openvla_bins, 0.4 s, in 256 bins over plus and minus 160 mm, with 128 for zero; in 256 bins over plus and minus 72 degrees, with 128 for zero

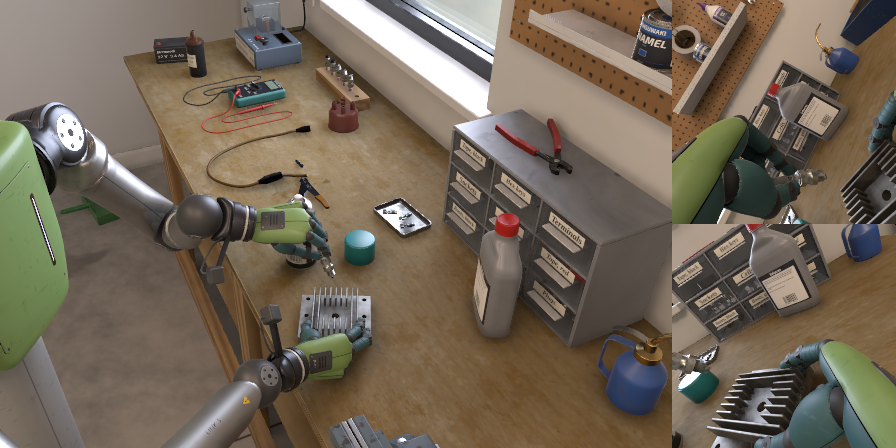R -5 181 1174, 4 -23 97, 100 1 -4, 79, tips 16 2 125, 24 96 126, 7 96 125, -11 42 56, -22 42 51. L -27 50 1158, 54 41 73, -84 29 46, 0, tips 16 -36 124, 17 -55 126, 7 -45 63, -10 -43 56, -22 -42 51. Camera 887, -1 -80 -60

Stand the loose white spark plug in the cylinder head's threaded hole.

128 128 128 128 128 128 170 128 128 128 128 128 128 128 128 128 128 128 128 128 128 128 133 140 127 146 138 149 0 128 128 128 128 128 128 128 128 128 128 128 128 128 128 128
